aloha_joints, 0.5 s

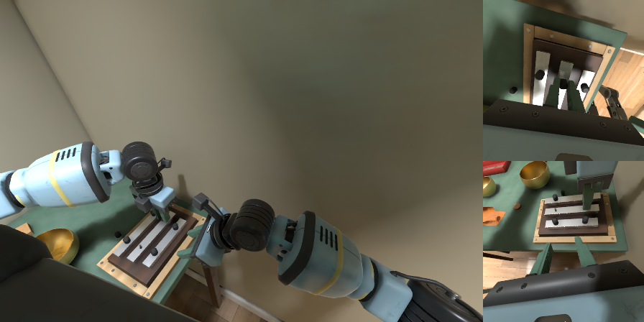R joints 66 1 -77 97 60 -57 -8, 322 228 961, -6 74 -67, 100 7 0, 44. L joints 65 68 -63 115 74 -87 36, 389 358 925, 0 0 -100, -13 -99 0, 15. Torso joints 494. Base. Camera 125 27 1428, 73 24 -64, 32 -95 0
[1.136, 1.191, -1.106, 2.011, 1.296, -1.522, 0.634, 0.14, 1.156, 0.011, -1.340, 1.690, 1.050, -0.988, -0.147, 0.40, 0.494, 0.000, 0.000, 0.000]

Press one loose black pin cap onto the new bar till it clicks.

[1.116, 1.184, -1.115, 1.996, 1.276, -1.499, 0.630, 0.00, 1.157, 0.010, -1.339, 1.688, 1.051, -0.988, -0.148, 0.40, 0.494, 0.000, 0.000, 0.000]
